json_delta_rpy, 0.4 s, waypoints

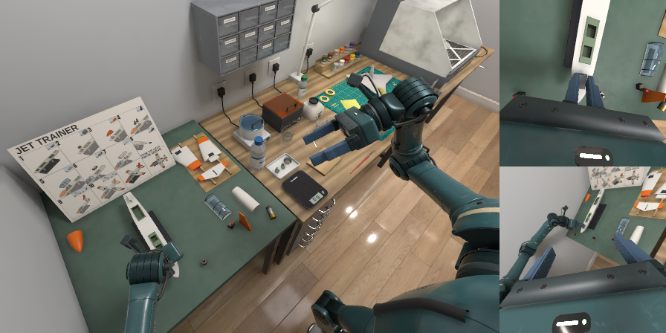R 430 -145 1206, 48 70 -53, 56 -71 -43, 110. L 593 217 887, 35 -16 -92, -10 -99 13, 14. Base. Camera 289 208 1582, 42 -46 -78, -72 -70 2

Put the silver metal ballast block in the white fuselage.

{"right": {"position": {"x": 0.1, "y": 0.1, "z": 0.2}}, "left": {"position": {"x": 0.0, "y": -0.6, "z": -3.0}, "rotation": {"roll": 3.7, "pitch": -2.4, "yaw": -0.1}, "grip": 0.00}}
